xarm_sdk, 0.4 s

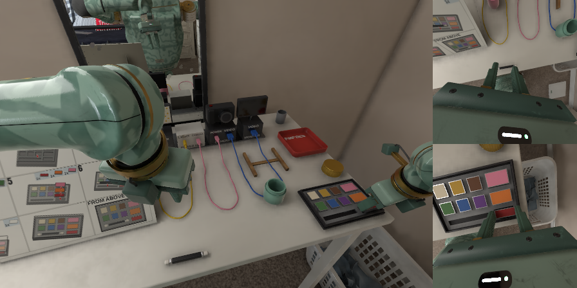R 422 -493 33, 28 -8 -96, 1 -100 9, 43. L 452 6 196, 27 -11 -96, -41 -91 -1, 29. Base. Camera 211 -22 488, 76 -19 -62, -25 -97 0
right.set_servo_cartesian([421.7, -492.6, 32.7, 174.7, -16.2, 2.0])
right.set_gripper_position(330)
left.set_servo_cartesian([452.5, 6.2, 195.6, -179.6, -17.1, -24.0])
left.set_gripper_position(221)
base.move(0.0, 0.0, 0.0)

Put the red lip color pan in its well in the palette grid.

right.set_servo_cartesian([425.4, -489.4, 32.3, 175.2, -16.3, 1.3])
right.set_gripper_position(253)
left.set_servo_cartesian([452.5, 6.3, 195.5, -179.6, -17.1, -24.0])
base.move(-0.1, -0.1, 0.0)
